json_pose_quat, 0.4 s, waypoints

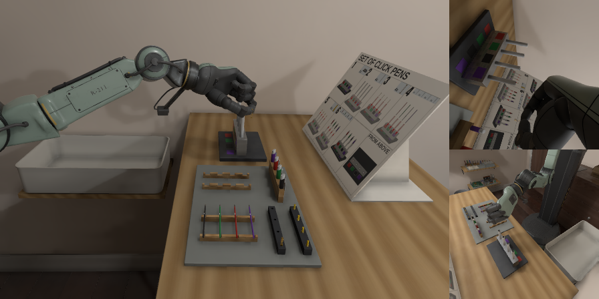R 777 121 978, 73 -52 -45, 61 78 9, 0, tips 22 46 129, 25 63 131, 8 54 75, -13 52 67. Camera 544 -578 1225, 20 88 -43, 98 -21 3
{"arm": {"position": [0.777, 0.121, 0.978], "rotation": [0.505, 0.299, 0.798, -0.135], "gripper": 0.000, "thumb": [0.022, 0.046, 0.129], "index": [0.025, 0.063, 0.131], "middle": [0.008, 0.054, 0.075], "ring": [-0.013, 0.052, 0.067]}}

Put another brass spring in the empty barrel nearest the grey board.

{"arm": {"position": [0.784, 0.216, 0.985], "rotation": [0.529, 0.278, 0.791, -0.132], "thumb": [0.023, 0.052, 0.126], "index": [0.026, 0.057, 0.127], "middle": [0.008, 0.053, 0.076]}}
